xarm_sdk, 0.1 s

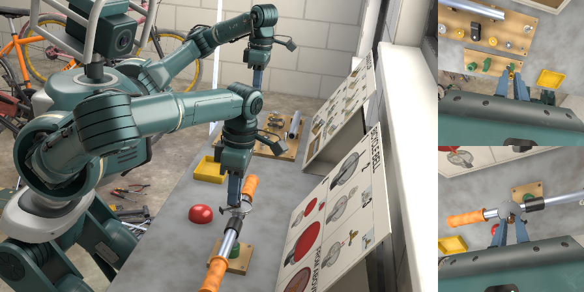R 398 -143 116, 0 0 -100, 0 -100 0, 18. L 359 351 182, 0 -1 -100, -1 -100 1, 12. Base. Camera 537 -1032 656, -18 88 -43, 97 23 6
right.set_servo_cartesian([398.3, -142.6, 116.3, -179.9, 0.2, -0.2])
right.set_gripper_position(138)
left.set_servo_cartesian([359.1, 351.0, 181.9, 179.5, -0.2, -0.8])
left.set_gripper_position(96)
base.move(0.0, 0.0, 0.0)

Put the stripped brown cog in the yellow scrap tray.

right.set_servo_cartesian([398.5, -142.4, 115.6, -180.1, 0.2, -0.3])
left.set_servo_cartesian([359.3, 351.0, 181.9, 179.5, -0.2, -0.8])
left.set_gripper_position(2)
base.move(-0.1, 0.1, 0.0)
